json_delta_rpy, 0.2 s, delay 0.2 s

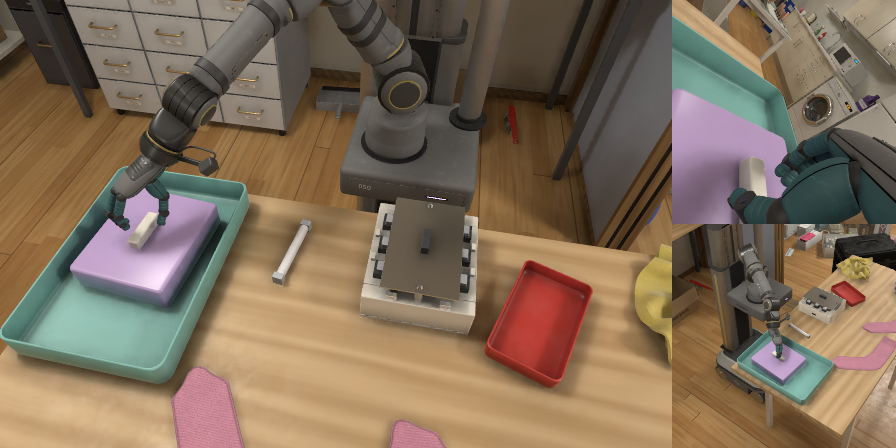R 483 -366 86, 4 -15 -99, 75 -65 13, 36, tips 38 17 100, 18 67 106, 8 64 105. Base. Camera 941 78 689, -64 -16 -75, -23 97 -1

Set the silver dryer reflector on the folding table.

{"arm": {"position": {"x": -4.5, "y": 45.6, "z": 6.6}, "rotation": {"roll": 1.0, "pitch": 0.6, "yaw": -4.8}, "grip": 0.56, "middle": {"middle_x": -1.2, "middle_y": 0.4, "middle_z": -0.1}}}
